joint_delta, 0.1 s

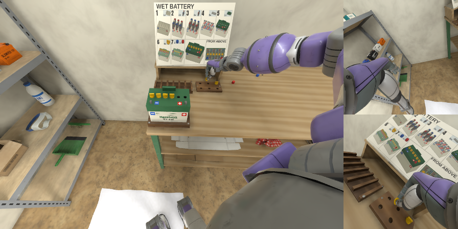R joints 120 71 -134 80 61 -15 47, 553 -499 940, 18 -3 -98, 97 -15 18, 0, tips 15 38 124, 16 54 125, 6 45 63, -10 43 56. L joints 4 54 49 134 69 -99 15, 331 398 1095, 0 0 -100, -100 0 0, 96, tips 15 12 123, 21 -106 124, 4 -106 125, -13 -107 122. Torso joints 486. Base. Head -27 53. Camera 122 -34 1369, 53 -28 -80, -46 -89 0

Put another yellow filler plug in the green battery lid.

R531520493510803513128500t502512496i502489496m500500500r500500500 L502501502501502499501500 T499 B500500500 E500500
